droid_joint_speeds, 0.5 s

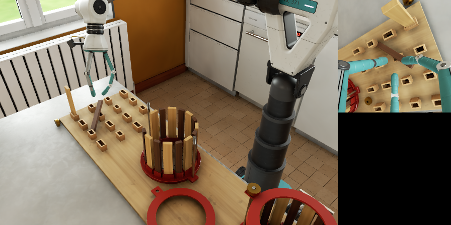R joints 96 80 -105 89 -73 60 -33, 553 -415 1016, 30 30 -91, -75 -52 -41, 31, tips 0 -22 200, 19 11 200, -19 11 200. Torso joints 438. Base. Camera 906 454 1635, -48 -61 -62, -78 63 -2

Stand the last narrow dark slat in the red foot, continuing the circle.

[-0.07, 0.01, 0.00, -0.01, 0.07, -0.09, -0.23, 0.82, 0.000, 0.000, 0.000, 0.000, 0.000, 0.000, 0.000, 0.000, 0.000, 0.000, 0.000, 0.000, 0.000]
